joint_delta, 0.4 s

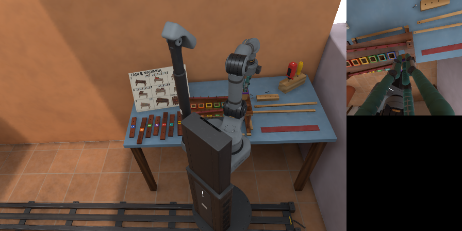R joints -29 7 -8 119 -20 81 101, 407 172 287, 0 4 -100, 97 -23 -1, 13. Torso joints 745. Base. Camera -547 -501 1329, 36 58 -73, 75 -64 -15

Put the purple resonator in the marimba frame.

R448509515555502427585487 B500500500
